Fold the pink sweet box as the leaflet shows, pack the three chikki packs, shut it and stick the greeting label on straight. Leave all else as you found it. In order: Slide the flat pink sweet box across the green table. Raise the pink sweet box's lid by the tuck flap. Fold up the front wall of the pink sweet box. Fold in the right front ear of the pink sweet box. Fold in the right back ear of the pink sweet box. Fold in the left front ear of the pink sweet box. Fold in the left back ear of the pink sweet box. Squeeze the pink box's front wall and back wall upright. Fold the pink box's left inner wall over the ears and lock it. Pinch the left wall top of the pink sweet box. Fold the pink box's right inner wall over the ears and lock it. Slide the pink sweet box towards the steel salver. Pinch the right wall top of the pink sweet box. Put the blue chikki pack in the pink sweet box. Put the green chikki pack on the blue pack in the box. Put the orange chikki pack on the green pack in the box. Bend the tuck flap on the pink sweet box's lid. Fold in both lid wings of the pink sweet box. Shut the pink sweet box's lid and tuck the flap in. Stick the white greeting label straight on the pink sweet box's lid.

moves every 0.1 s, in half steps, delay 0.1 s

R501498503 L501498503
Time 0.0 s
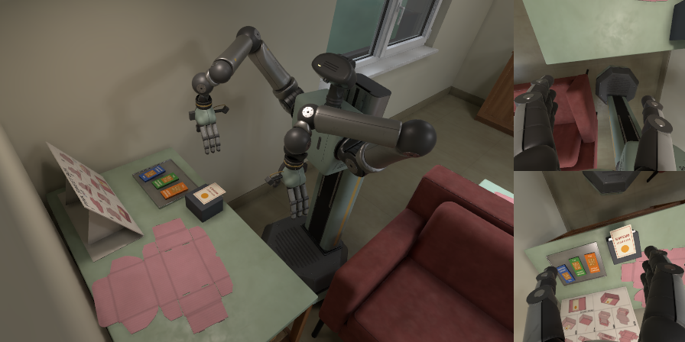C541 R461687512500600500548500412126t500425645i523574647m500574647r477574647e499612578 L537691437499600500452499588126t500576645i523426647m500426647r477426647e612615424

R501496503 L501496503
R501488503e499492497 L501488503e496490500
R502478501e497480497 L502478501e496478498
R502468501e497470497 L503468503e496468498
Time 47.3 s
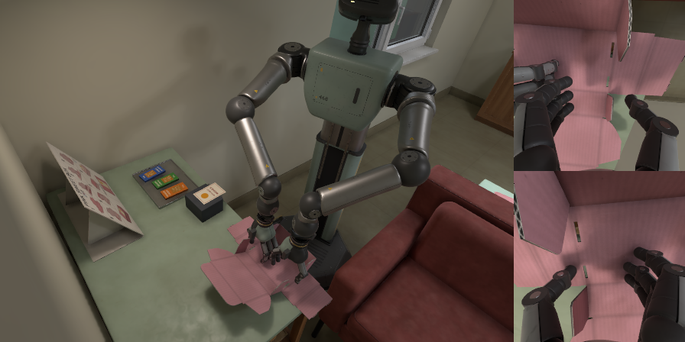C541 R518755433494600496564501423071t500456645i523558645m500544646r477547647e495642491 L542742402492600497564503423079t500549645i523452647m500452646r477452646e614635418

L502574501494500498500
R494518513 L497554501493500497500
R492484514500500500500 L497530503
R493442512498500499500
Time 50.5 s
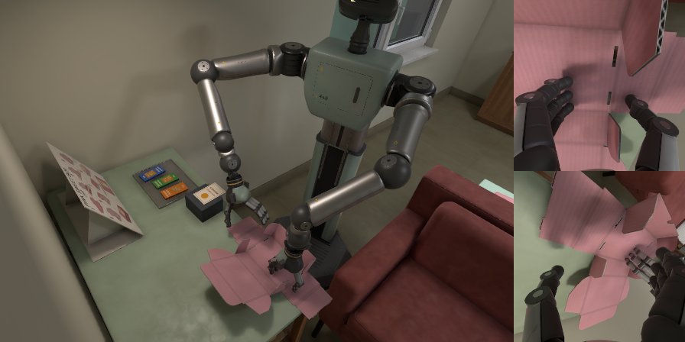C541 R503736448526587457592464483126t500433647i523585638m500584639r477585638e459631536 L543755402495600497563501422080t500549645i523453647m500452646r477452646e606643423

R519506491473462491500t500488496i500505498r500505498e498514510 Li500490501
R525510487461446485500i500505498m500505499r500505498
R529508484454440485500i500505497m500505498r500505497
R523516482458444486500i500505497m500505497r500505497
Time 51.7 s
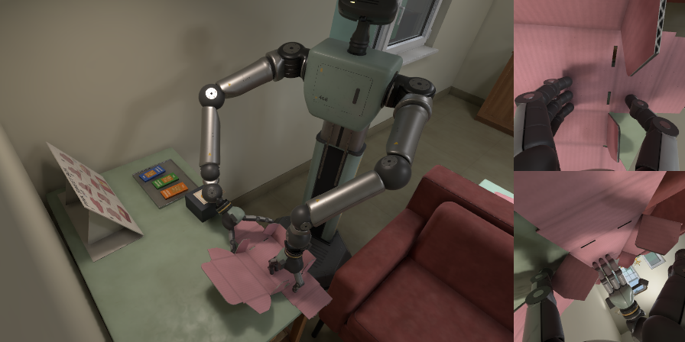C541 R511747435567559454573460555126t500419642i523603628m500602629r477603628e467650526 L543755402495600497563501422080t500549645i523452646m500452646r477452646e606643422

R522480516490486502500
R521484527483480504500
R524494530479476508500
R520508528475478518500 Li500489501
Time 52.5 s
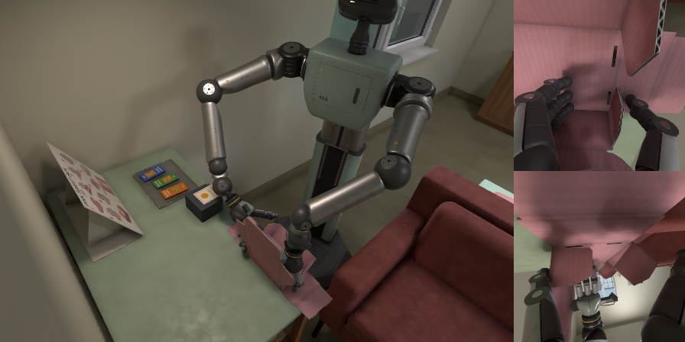C541 R517749443561561450564499577126t500417641i523604628m500603628r477604628e464647531 L543755402495600497563501422080t500549645i523452647m500452646r477452646e606643423

R520532493473522536500e508538517
R521522492482526521500e510536511
R514512497492516509500
hold
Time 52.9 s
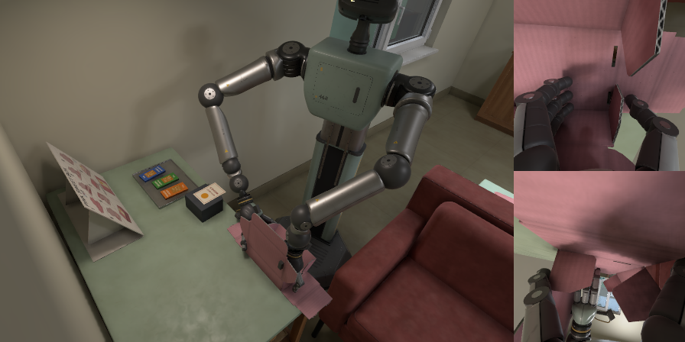C541 R519755442538562432571528565126t500416641i523604628m500603628r477604628e465654535 L543755402495600497563501422080t500549645i523452646m500452646r477452646e606643423

hold
Li500488500
R504500502503498499500t500508505i500467519m500467519r500467519
R504500500503498497500i500463519m500464519r500463519
R507498499502500494500t500508504i500465514m500465514r500469515
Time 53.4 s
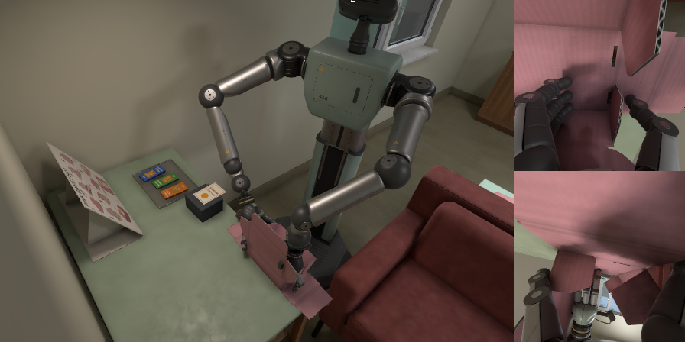C541 R519755442537562431571528564126t500416641i523598633m500598633r477599631e465654536 L543755402495600497563500422080t500549645i523452646m500452646r477452646e606643423

R506498496503500493500i500491505m500480504r500489506
R505496493503500493500t500520508i500492505m500495503r500494504 Li500488501
R505494493502500494500t500533511i500489505m500492504r500491504
R506492492503500493500t500543511i500480507m500486506r500485505
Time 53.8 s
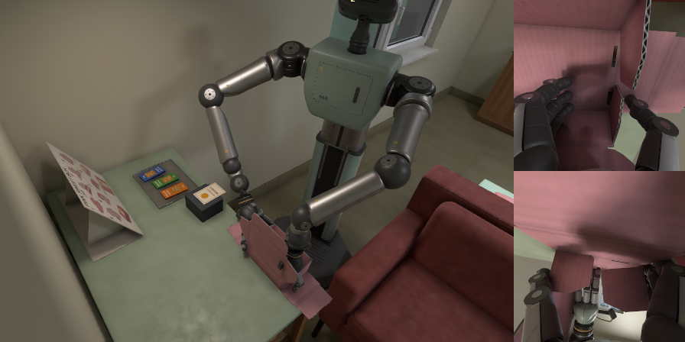C541 R519755442540562432573524565126t500417641i523577644m500570645r477576645e465654536 L543755402495600497563500422080t500549645i523452646m500452646r477452646e606643423

R508492491505500489500i500479507m500482505r500488504
R510490491506500485500i500479506m500480505r500493502
R513490490506500485500i500479506m500478505
R515490491506498485500i500479506m500477505
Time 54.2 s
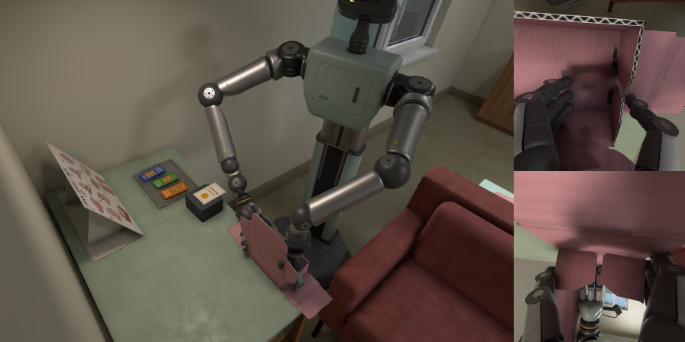C541 R519753441542561433575517563126t500426645i523575645m500572647r477569648e465654537 L543755402495600497563500422080t500549645i523452646m500452646r477452646e606643423

R516488489505498483500
R516486487506500481500
R517484486508500482500i500483505m500477505
R515484485507498483500
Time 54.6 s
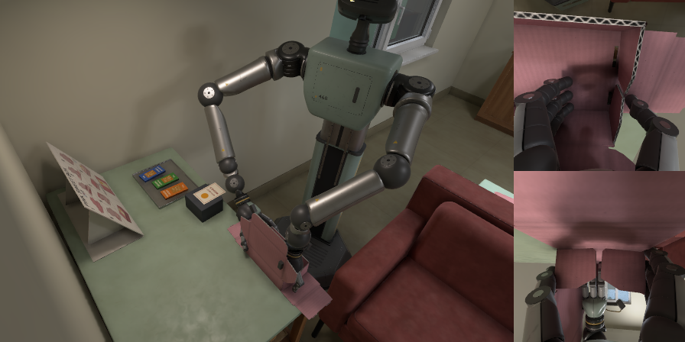C541 R519751441547559434577510563126t500427645i523572647m500571647r477570647e465654537 L543755402495600497563500422080t500549645i523453646m500452646r477452646e606643423

R512490488506498487500 Li500485501
hold
Li500484501
Ri500486503m500476505
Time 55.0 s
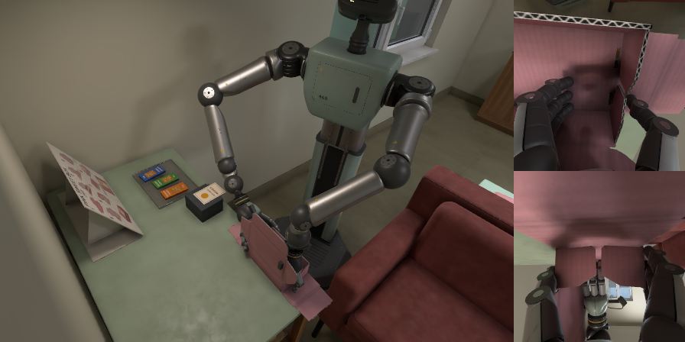C541 R519751441549558435578505563124t500428646i523571647m500570647r477570647e465654537 L542755402495600496563500422080t500549645i523454646m500452646r477452646e606643423

R510496491502500494500 Li500483501
R505502498501500498500
R502506501501500498500 L501502507492498503500i500482500
L503468508491500511500i500482500
L503434503490500518500
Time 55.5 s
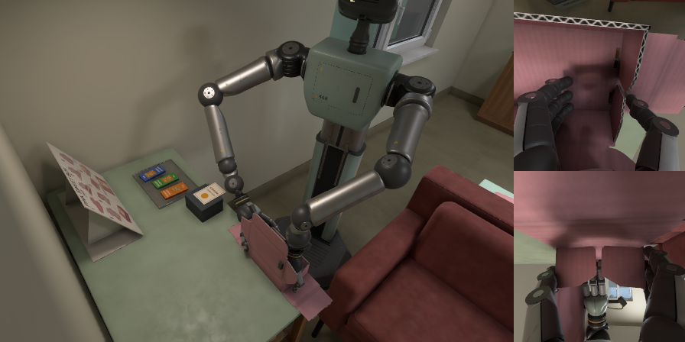C541 R519751441548558434578506562124t500428646i523571647m500570647r477571647e465654537 L543755402494600496563501422080t500549645i523447648m500452646r477452646e607643422

Rm500474505r500493502 L503412499492500518500i500507499
L498414499495500517500i500513499
L489418495497502516500i500513499e538454483
L475428487501502513500
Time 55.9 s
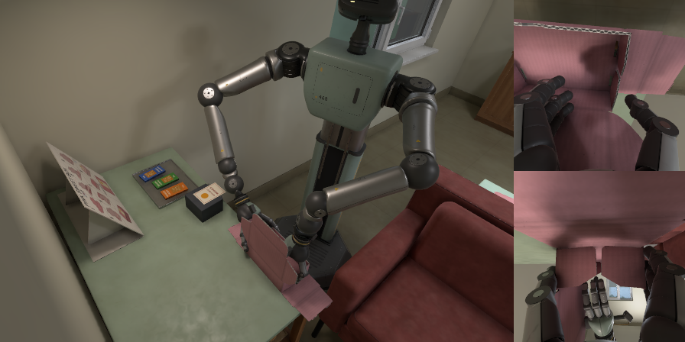C541 R519751440548558434578506562124t500428646i523571647m500570647r477571647e465654538 L542739402482598491563504422079t500549645i523444647m500452646r477452646e621634415

L464442478504502506500
Ri500486504m500473505r500494502 L455466468507500499500
R502506505 L447494462513498490500e399492533
L467506466511498490500e411500529
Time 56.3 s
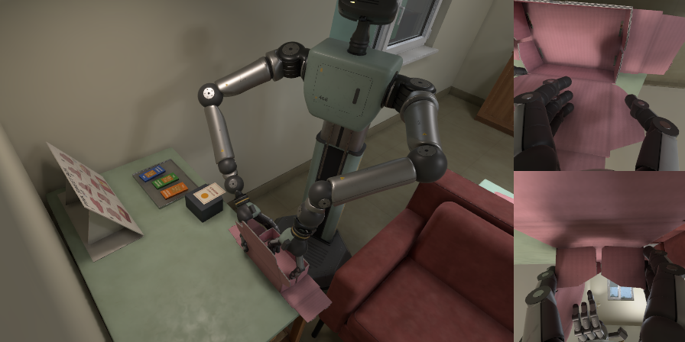C541 R519751440548558434579505561124t500428646i523571647m500570647r477570647e465655538 L535727398477597493561509421080t500549645i523451646m500452646r477452646e619628415

L525502482500500500500
Rm500471506r500495502 L585502500492500509500
L611498504487498514500
L593496507490498513500
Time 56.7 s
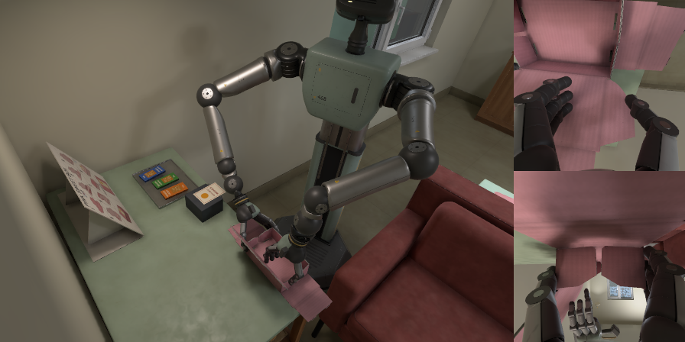C541 R519751440548557434578505562124t500428646i523571647m500570647r477571646e465654537 L539728394478598495561510421080t500549645i523451646m500452646r477450646e621626415

L545498506494500508500
L509500504
hold
Ri500487503m500469505r500496501
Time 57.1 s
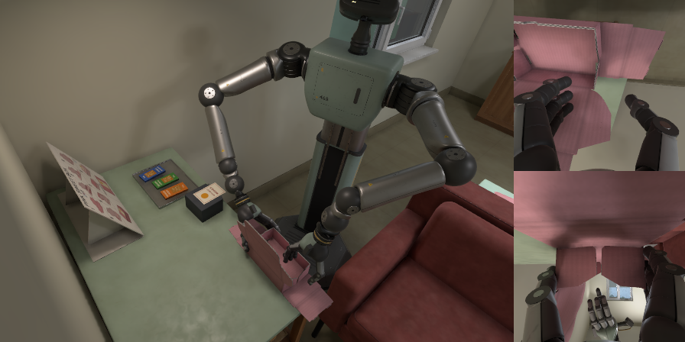C541 R520751440548558434578506562124t500428646i523571647m500570648r477571646e465654537 L551727395472595490561510421080t500549645i523451646m500452646r477452646e638627412

L506500501t500501500i500502500m500502500r500502500
L539510499501502507500t500498500i500506500m500505500r500505500
L578524496504504517500t500494500i500509500m500509500r500508500
L598532494504504521500t500491500i500511500m500511500r500511500
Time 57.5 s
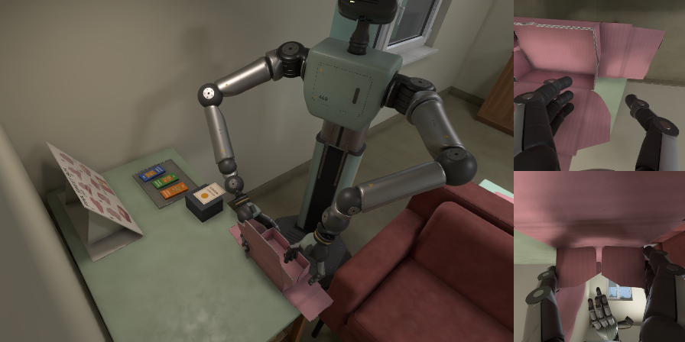C541 R520751440549557434578506563124t500429646i523571647m500571647r477571646e465654537 L553728395470595490560511421078t500549645i523453646m500453646r477453646e642627412

L603534494502504520500t500490500i500511500m500512500r500512500e618520520
Rt500531506i500487504m500468505 L595542497498504519500t500492500i500512500m500512500r500512500e608516527
L585550500494504519500t500491500i500505500m500505500r500505500
L574566506488502519500t500490500i500505500m500505500r500505500
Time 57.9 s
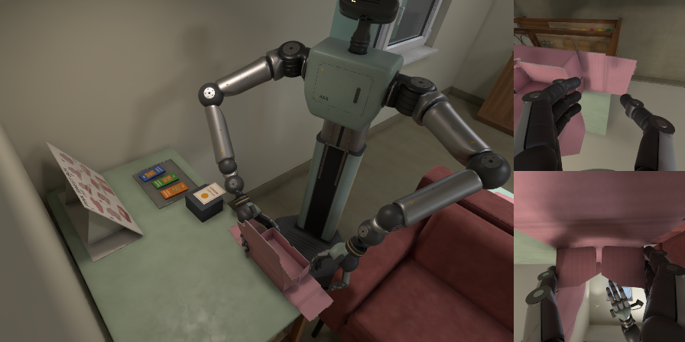C541 R520751440548558434578506563124t500428646i523571647m500570647r477571646e465654537 L574735393456590492556520419056t500540645i523466646m500466646r477466646e667631416

L561578509480498517500t500495500i500504500m500503500r500504500
Rm500467505r500497501 L554588512475496513500t500495500
L549590512474496515500i500501500m500501500r500501500
L526586500475504524500t500491498i500503499m500504499r500504499e497564518
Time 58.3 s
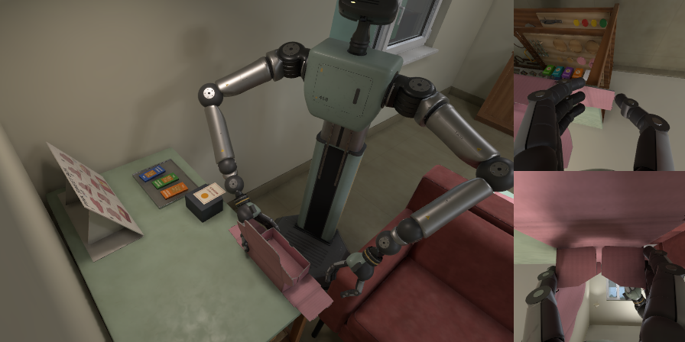C541 R520751440549558434578506563124t500428646i523571647m500570647r477571646e465655538 L588752395447582481554516417044t500533645i523471646m500471646r477471647e681641423

L502582486474514535500t500498500i500501500m500501500r500501500e470578513
R501506503 L479566473477518534500t500496499i500502500m500502500r500503500
R502508501500502500500 L470548470484516528500t500502501i500499501m500499501r500499501
R503508499 L462520466492510518500
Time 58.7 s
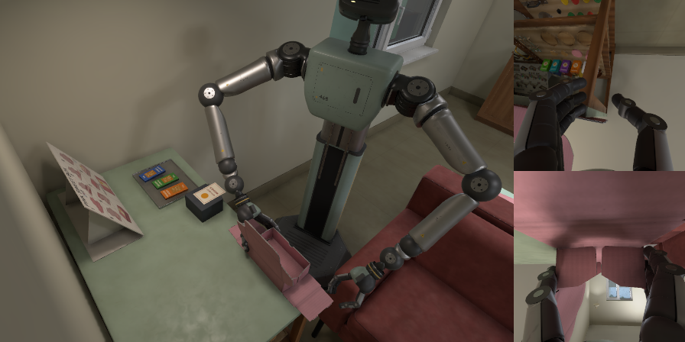C541 R520751440548558434578506563124t500428646i523571647m500570647r477571646e465654537 L590768392430565472545510411038t500528644i523473646m500473646r477473646e677656427

R502510501501500498500 L463496469498504510500
L472470479503498503500r500499500
L485452494509496499500
R502512501 L494440498517494490500
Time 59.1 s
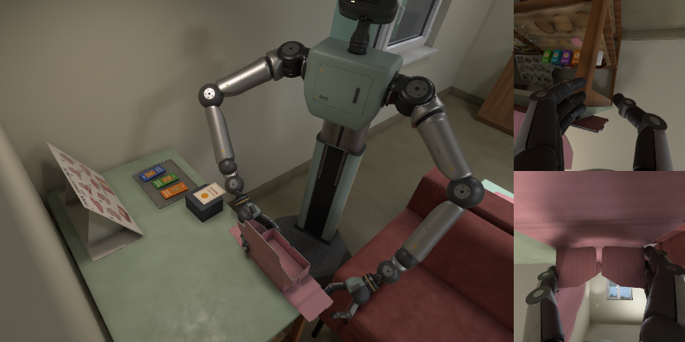C541 R520751440548557434578506562124t500429646i523572647m500571647r477571646e465655537 L583768385423558473540512409040t500530645i523472647m500472647r477472647e671661427

L493436497524496480500
R505514504 L485438496530498471500e490422467
R507514505i500490502m500466505r500497501 L474440495535500469500
R507516505 L465440496537500470500r500498500
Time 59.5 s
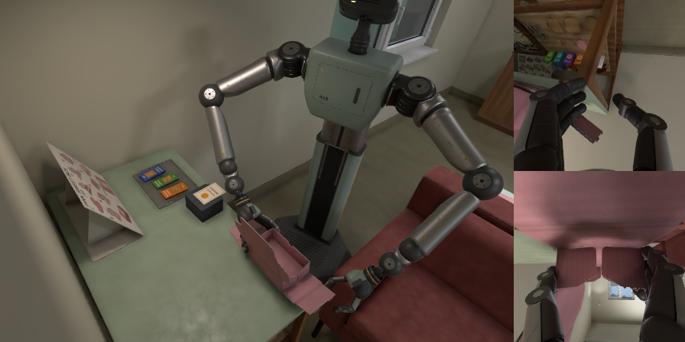C541 R519751439547557433579506561125t500428646i523569648m500571647r477572646e465655537 L582757385432571482545521413040t500530645i523472647m500472647r477473647e674647422

Rt500533507i500494502 L460444498537498475500
L455448504535498480500
R514516508i500499500m500466505r500495502 L450454511530500487500r500496500
R511518509 L448460515528500490500
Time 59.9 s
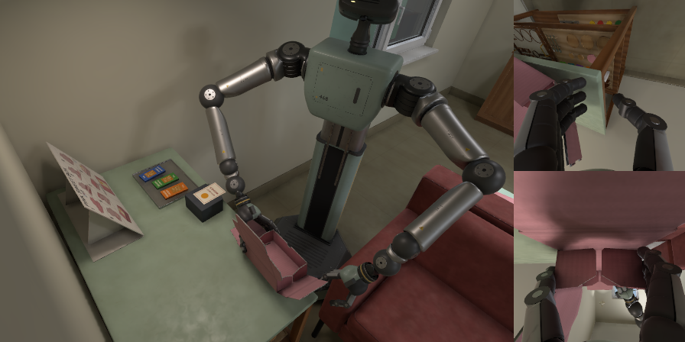C541 R519751438545556431581506558125t500427645i523564649m500570648r477572646e465656538 L575746385445583502549535420040t500530645i523472647m500472647r477473646e665637417

R509518510 L454470522525500491500
Ri500489503m500484504r500482505 L470480515515500496500
L488490508507500499500r500501500
hold
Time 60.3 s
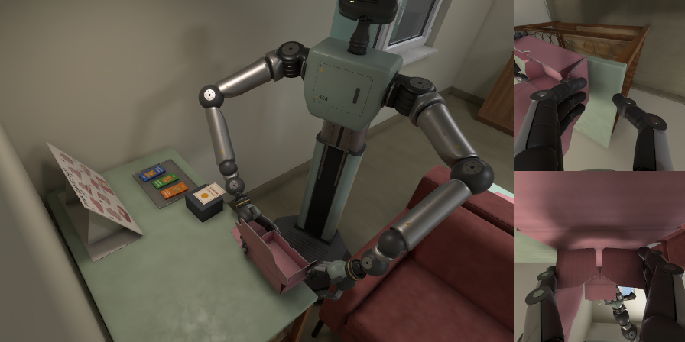C541 R520751438547556432579506561125t500427646i523565648m500570648r477570646e465656537 L566740388449584516551545427040t500530645i523473647m500472647r477470646e655635414

hold
L499500502
Li500498500
L501504494498504499500
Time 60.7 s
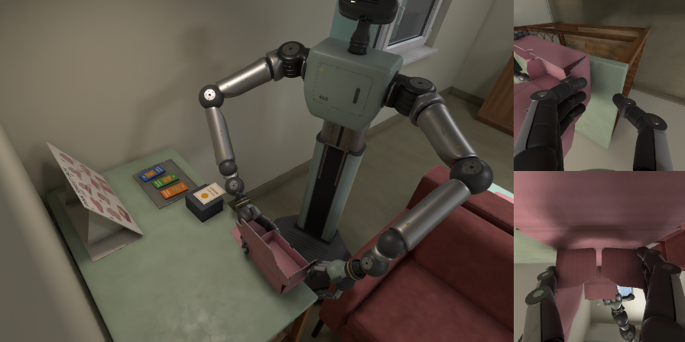C541 R520751438548557433579506562125t500427646i523564649m500570648r477569647e465656536 L566740389449584517551546427040t500530645i523473647m500472647r477471646e655635414

L505512474498510499500
L507512459498510499500i500498500
L507506457496504500500
L502488470491500496500
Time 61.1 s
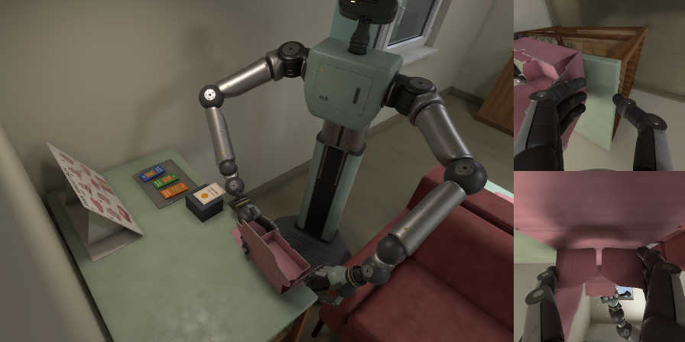C541 R520751438548557433578506562125t500427646i523564649m500570648r477569647e466655536 L567742384450585519547545424040t500530645i523472647m500472647r477472646e650636414

L488464497484498491500i500501500
L473450521488498488500i500501500
L465456535503498488500e471466496
L457472540516500487500
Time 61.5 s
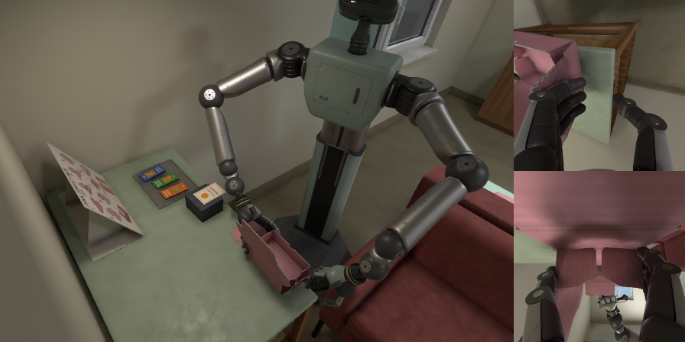C541 R520751438548557433578506562125t500427646i523564649m500570648r477569647e465655536 L565736382454588512550537421040t500530645i523472647m500472647r477472646e649632413

L450490540524502484500
L450508540527504488500
L457528534526506496500
L467540531524508504500i500499500
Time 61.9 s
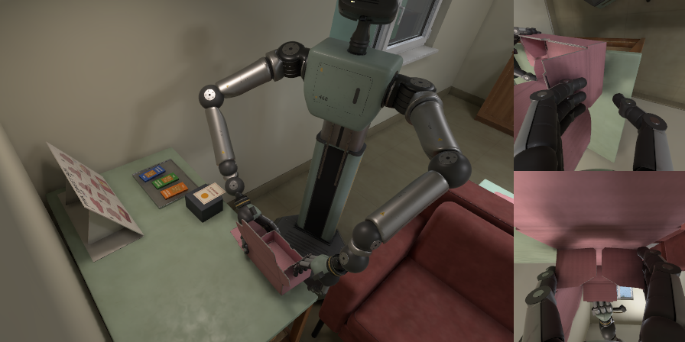C541 R520751438548557433578506562125t500427646i523564649m500570648r477569647e465655536 L555734390463589527552544427040t500530645i523473646m500472647r477472646e634630413

L471540531521508507500i500496501m500499500
L479532528517508507500i500494502
L490516518i500493502m500498500
Li500494502m500499500
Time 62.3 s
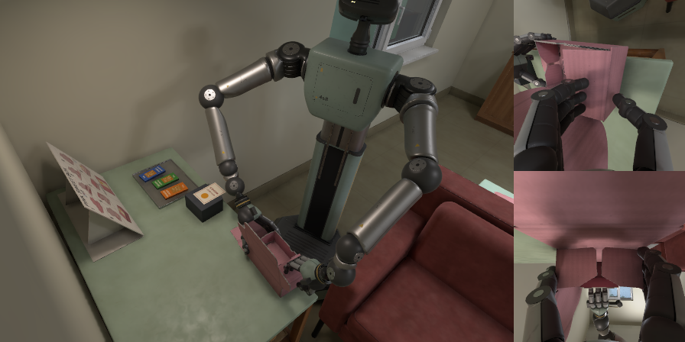C541 R520751438548557433578507562125t500428646i523564649m500570648r477568647e465655536 L549741396463582543546557432039t500530645i523475646m500473647r477472646e621639416

hold
Li500496501
R502514510t500518505i500494501m500491502r500492502 L503508503492498494500t500497500i500502500m500503500r500503500
R502508505500500500500t500502500i500499500m500499500r500499500 L505520504475498483500t500495500i500505500m500505500r500505500
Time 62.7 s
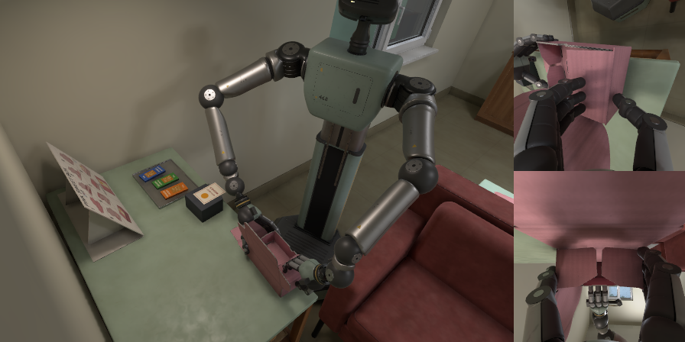C541 R520751438548557434578507562125t500428646i523564649m500570648r477568647e466655536 L549741396462582544545558432040t500530645i523471647m500472647r477472646e621640416

R501502503t500499500i500501500m500501500r500501500 L505528509460498472500t500495500m500505500
L502532510453498467500t500495500m500505500r500504500
Ri500501501r500500501 L499530508454498470500t500495498i500502499m500502499r500501499
L497532507460498472500
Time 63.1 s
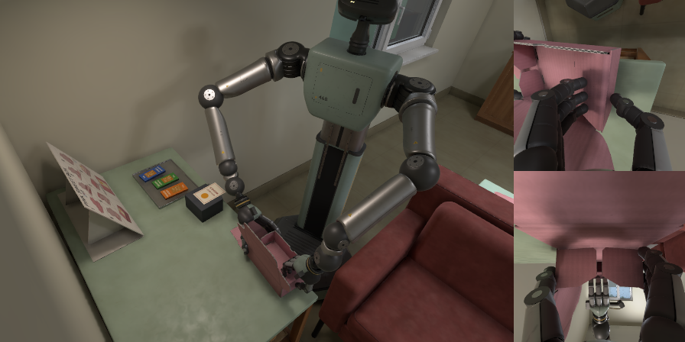C541 R520751438548557434578507562126t500424645i523565649m500573647r477571647e465655536 L549746397477595523554532422032t500525645i523474647m500475647r477476646e619636416

L493530501470498474500t500495499i500503500m500503500r500503500
R502504501500502500500t500503501i500502500 L487526494482498475500i500504499m500504500
Rt500503502m500498501r500497501 L484518491493500482500t500495500r500504500
Rt500504501 L491508496498500490500t500494498m500503499r500504499
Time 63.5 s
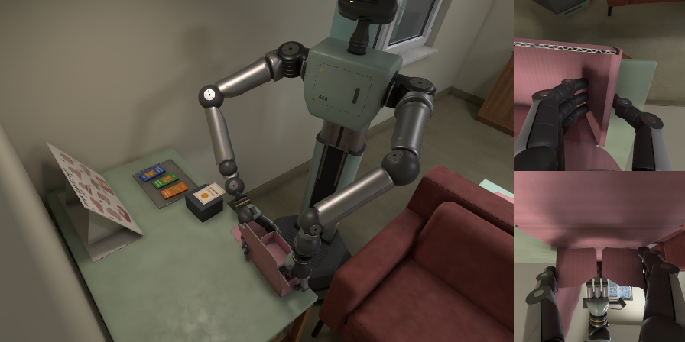C541 R520751438548557434578506562126t500425645i523565649m500573647r477572647e466655536 L547752397496600502559504419027t500522644i523476646m500477646r477478646e606637421

Rt500504501r500496501 Lt500493498i500502500m500503499r500504499
Rt500504501m500497501 L502502501t500492498i500503500
Rt500503502r500496502 Lt500491498m500503500r500504500
Rt500503502i500502499r500496502 Lt500491497r500505499
